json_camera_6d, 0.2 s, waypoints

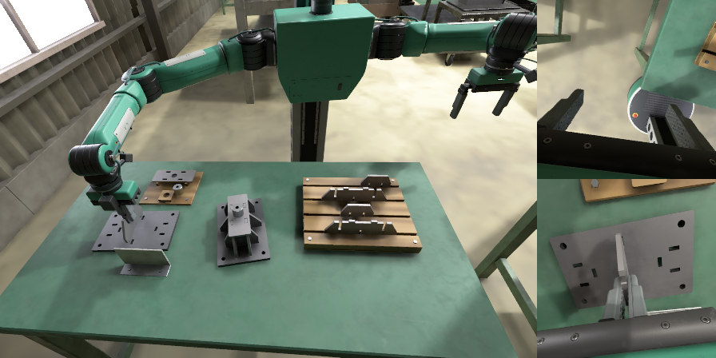R -395 106 777, 5 72 69, 100 -2 -5, 6. L 588 -189 776, 6 72 69, -100 6 2, 110. Base. Camera 1476, -6 -73 -68
{"right": {"position": [-0.395, 0.106, 0.777], "rotation": [0.021, -0.694, 0.720, 0.998, -0.025, -0.053], "gripper": 0.006}, "left": {"position": [0.588, -0.189, 0.776], "rotation": [0.030, 0.686, -0.727, -0.998, 0.062, 0.017], "gripper": 0.110}, "base": [0.000, 0.000, 0.000]}

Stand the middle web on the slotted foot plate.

{"right": {"position": [-0.395, 0.109, 0.780], "rotation": [0.021, -0.694, 0.720, 0.998, -0.024, -0.053], "gripper": 0.000}, "left": {"position": [0.588, -0.189, 0.776], "rotation": [0.030, 0.686, -0.727, -0.998, 0.062, 0.018], "gripper": 0.110}, "base": [0.000, 0.000, 0.000]}
